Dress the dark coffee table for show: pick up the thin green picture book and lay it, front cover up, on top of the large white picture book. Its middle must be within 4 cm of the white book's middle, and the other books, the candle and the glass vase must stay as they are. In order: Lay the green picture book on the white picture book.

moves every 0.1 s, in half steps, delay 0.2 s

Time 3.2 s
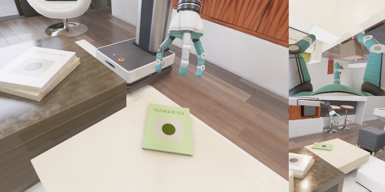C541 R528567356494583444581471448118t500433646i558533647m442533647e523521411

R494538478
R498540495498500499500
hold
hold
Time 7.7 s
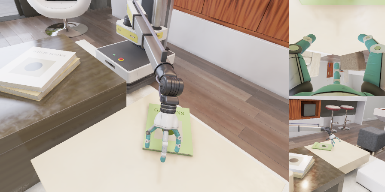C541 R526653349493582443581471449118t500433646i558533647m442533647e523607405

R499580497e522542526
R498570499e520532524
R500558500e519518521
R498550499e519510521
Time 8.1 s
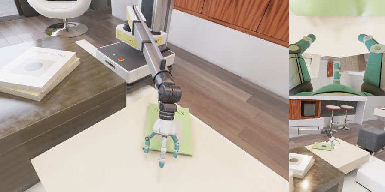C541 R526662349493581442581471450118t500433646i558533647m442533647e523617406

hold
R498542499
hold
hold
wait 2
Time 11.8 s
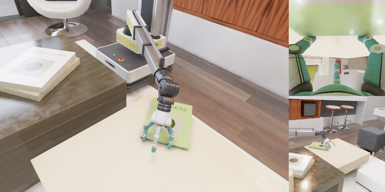C541 R522668368482578440572469438118t500434647i558534647m442533647e525625425

R491536568497524501500
R499536554497516501500t500497500
R508536538498508499500
R507536520t500497499i501500499
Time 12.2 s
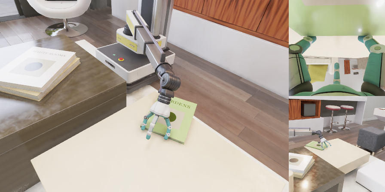C541 R519668382473578444561469427118t500434647i558534647m442533647e528625437

hold
hold
Rt500497500
R501534498500500500500i503500500
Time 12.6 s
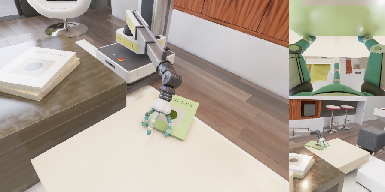C541 R520668386471578444560468426118t500433646i557534646m442533647e529625442

R499526497494500504500
R500514500486500507500t500502500i499498500m501500500
R502498505476500510500t500507500i494497500m504498500
R508486512470500514500t500511500i490495500m507496500
R516484528469502511500t500511500i490495500m509495500
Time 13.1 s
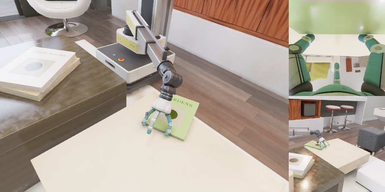C541 R520666386469575441560467427120t500431647i559533646m442533647e531625444

R525490543474506504500t500508500i490494500m509495500
R536508560480512492500t500505500i495497500m510494500
R542524570486518481500t500504500i495497500m504498500
R546534578488522476500t500506500i496498500m504498500
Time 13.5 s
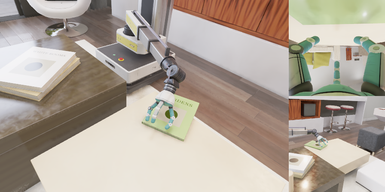C541 R523658391464560428562458434096t500443647i548527646m451529647e536625457

R549532579489522474500t500502500i491495499m508495499
R550528582486520472500t500517498i473485494m528484493
R550524582485520474500t500499500i501500500m501500500
R550522582483522473500t500499500m493504501
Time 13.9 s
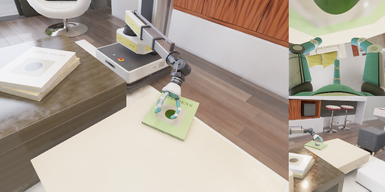C541 R533657407463558428545443431082t500449647i541524646m458525647e544625472

R552520582483522473500t500497501i512507503m488507503
R550520584483522473500t500499500i506504500m494503500
R550518582485520474500i502502500
R550520582485520474500t500499500m498501500
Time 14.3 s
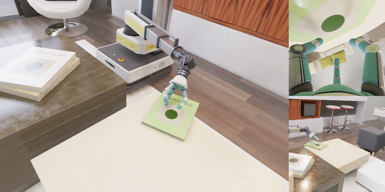C541 R544657423463557426522429434077t500452647i540523646m461523647e553625488

R550520582485520474500
R549522579487520473500
R545526573492520473500
R535540556502516475500
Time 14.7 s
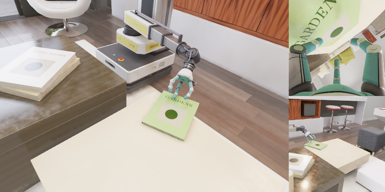C541 R554656440463555426499420441080t500451647i541524646m458524647e561625504

R525552539511512474500
R518550525513510479500
R513542521511508485500
R508530512506504492500
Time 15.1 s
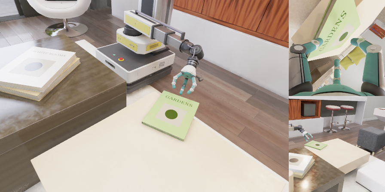C541 R562660452465561429478421443081t500451647i542524646m458524647e566625513

hold
hold
hold
R499522497
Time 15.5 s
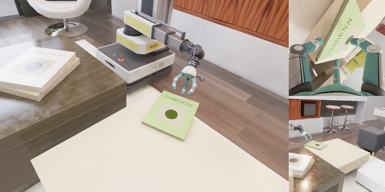C541 R564664456467567433470426440081t500451647i542524646m458524647e567625514

R499536497e518518514
R500552500e519534517
R500564500e517544516
R500562500e517546516
R498552499e517536516
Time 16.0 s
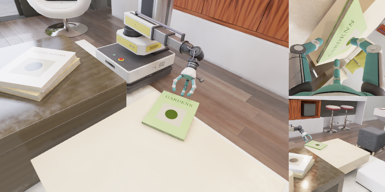C541 R564667455467567434470426440081t500451647i542524646m458524647e567628514

R498534499e517518516
hold
hold
hold
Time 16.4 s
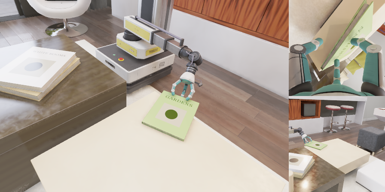C541 R564675455467567434470426440081t500451647i542524646m458524647e567635514

hold
R494518489
R488518478
R482520464501502498500
R479520457
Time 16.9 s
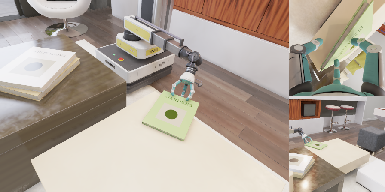C541 R563674454467567434470426440081t500451647i542524646m458524647e567635513

R477520451
R477520451502500501500t500502500i499499500m501499500
R477520456t500505500i496497500m504497500
R479516461497500501500t500508500i493495500m507496500
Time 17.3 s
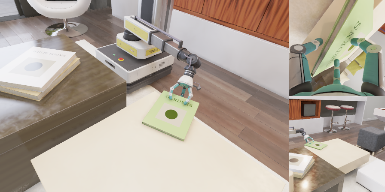C541 R559675445467568434469426440081t500451647i542524646m458524647e564635505

R490510478494500504500i490494500m510495500
R496502494490500504500t500499500i490494500m510494500
R500500504487500505500i490494500m511494500
R500498504487500505500i490494500m510494500
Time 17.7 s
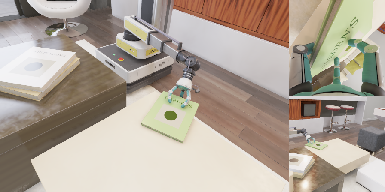C541 R556673439465566433470425441065t500457647i534519647m466520647e561635499

R502498505489500506500i490494500m510494500
R502498505489500506500t500504500i497499499m504498499
R502496505489500506500t500517497i486492493m514492492
R502496505489500506500t500529492i474485483m527485482
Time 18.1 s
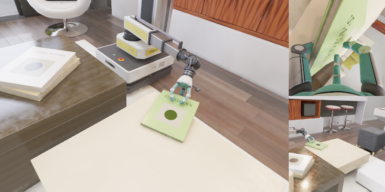C541 R556668440463558427474418448050t500453647i522513647m477513647e563635503

R502496505489500506500t500535487i467481475m533481474
R501496503489500506500t500525490i478487483m522487483
R501496503489500506500t500526488i478488484m522488485
R501496503489500506500i478488484
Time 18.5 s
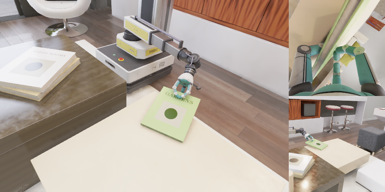C541 R556664441460550423478413456009t500472643i505502636m495502636e564635506

R501496503489500506500t500527486i476487482m523487483
R501494503488500504500t500530485i473486479m526486480
R501494503490500504500i473486478m526486479
R499494502489500506500i473485476m526485477
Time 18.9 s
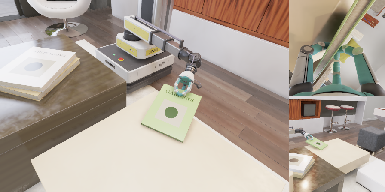C541 R557659441458542419481409463008t500474644i505502639m496502639e566635509

R500494500489500506500i472485474m527484475
R500494500489498506500i472484473m527484474
R500494500489500506500t500527484
R498492499489500506500
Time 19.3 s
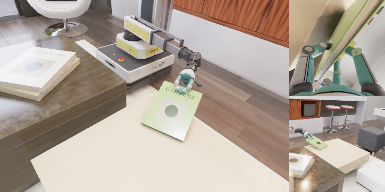C541 R557654441457533416485406470007t500477645i506503642m496503641e566635511

R498492499489500506500
R498492499489500506500m527483473
R498494499490500504500i471483471m527483472
R499498497491500505500
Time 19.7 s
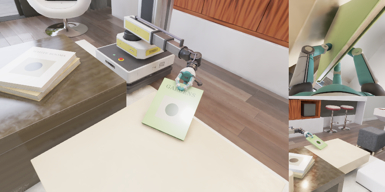C541 R557649441456526414488403477007t500478644i506504643m496504642e567635512

hold
R500510500
hold
R500512500496500500500
hold
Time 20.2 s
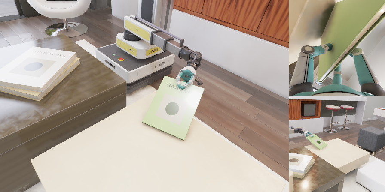C541 R557647441456522413490402480007t500479643i506505643m496505642e567635512

Rt500524487
R498510499
hold
R498508499e515492515
R498496499e515482515
R498480499e515468515
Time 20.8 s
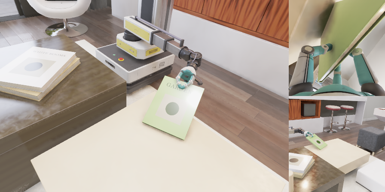C541 R557647441456521413490402481007t500479643i506505643m496505642e567636512

R500464500m527481471e516458518
R500454500i471481470e516452518
R500454500e516452518
R498454499e516452518
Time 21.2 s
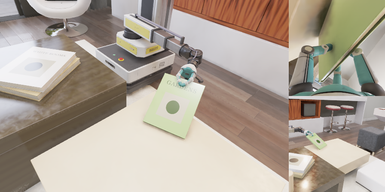C541 R557641441456522413490402481008t500479642i506506643m496506643e567630512

R500456500e516452518
R500456500e518452518
R500458500499500502500e518452518
R498460499e518452518
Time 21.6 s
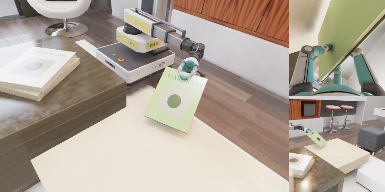C541 R557631441456521413490402482008t500479642i506506643m496506643e567620512

R498470499497500501500e516454518
R498488499e516472518
Re518490518
hold
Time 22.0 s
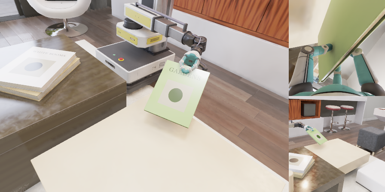C541 R557622441456522413490402481008t500479642i506506643m496506643e566611512

hold
hold
R483494493489502506500
R467482486484506508500
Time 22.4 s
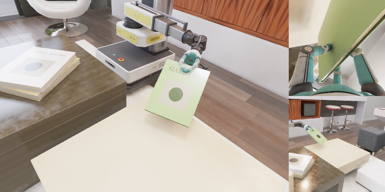C541 R557621441456522413490402481008t500479642i506506643m496506643e566610512

R454474481481510509500
R449474481480510511500
R431470478479514513500
R412468476479518515500
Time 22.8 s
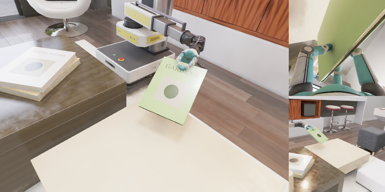C541 R550616438451513414493401489008t500479642i506506643m496506643e564610510

R396474474482524512500
R391486476485524509500
R387498479491524507500
R383506484494526504500
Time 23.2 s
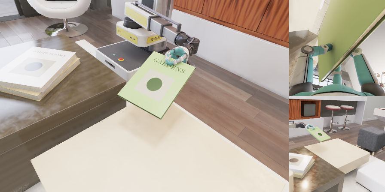C541 R532608434440501420499400499008t500479642i506506643m496506643e555610503

R382512486494526504500
R383514490497526503500e451494477
R383514495497526503500e449492481
R383514499497526503500e449490483
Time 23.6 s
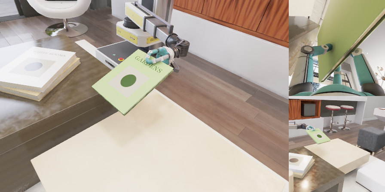C541 R508606431427499432501400502008t500479642i506506643m496506643e542610494

R383516501496526505500e446494484
R384518503496524505500e445494486
R384518508496526505500e444494490
R384520512497526503500e443494491
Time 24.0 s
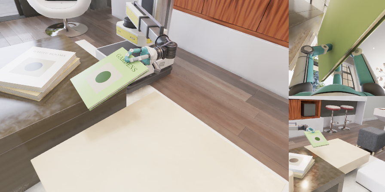C541 R484606431416499446500400501008t500479642i506506643m496506643e527610486

R385520517498526504500e442494493
R385522521498526504500e439496496
R386522524498526506500e438496498
R387524527498526506500e437496500
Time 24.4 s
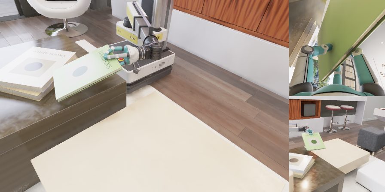C541 R460605435407500462500400501008t500479642i506506643m496506643e512609480

R387524531498526506500e436496502
R388526535498526504500e435498505
R389526538498528504500e434496507
R392528541498528504500
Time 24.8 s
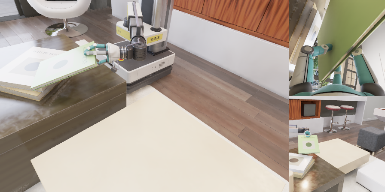C541 R437605441402500480500400501008t500479642i506506643m496506643e495610476

R400530543498526504500
R406532543498524504500
R416534541501522503500
R423534539501520503500
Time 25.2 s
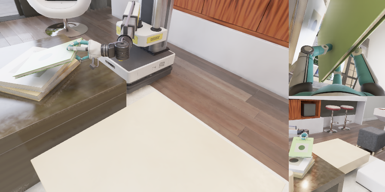C541 R415605451400501498499400502008t500479642i506506643m496506643e477609474

R434536538499518502500
R443538533499514502500
R460544522500510500500
R475550513500506496500
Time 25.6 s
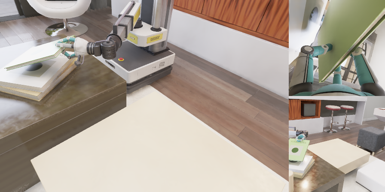C541 R400606459401503512497400502008t500479642i506506643m496506643e464609474

R491556505499504493500
R499562502499502491500
R507570499499500487500
R510580498499498482500
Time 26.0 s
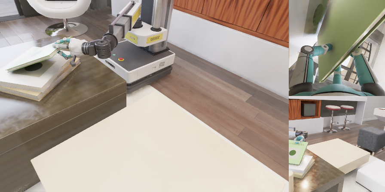C541 R396610462402509516491400503008t500479642i506505643m496506643e458609474

R510588496498500480500
R510596498497500475500t500525486m527482472
R507600499496500472500i472484472
R504598500496500472500t500527484
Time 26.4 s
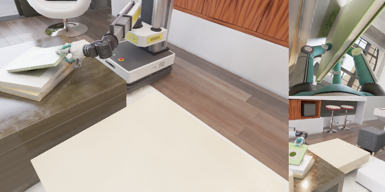C541 R398619461404523515477403505007t500477644i506503642m496503641e459610474

R501590498496500474500t500529483m527485474
R499580497498500480500
R500566500i472485474
R500554500499500491500
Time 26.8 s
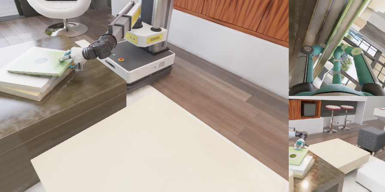C541 R399629461409540514461408507008t500474646i505502641m496502640e457610474

R500550500
hold
R498542499500500500500
hold
